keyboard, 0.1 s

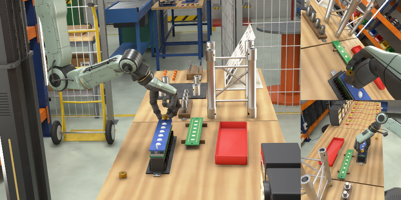R 18 630 1820, 0 100 -1, 96 0 28, 17, tips 21 38 149, 32 74 150, 8 74 149, -13 49 70. Camera 736, -2 30 95, 100 6 0

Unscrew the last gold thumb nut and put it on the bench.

> w1 k1 q9 x15
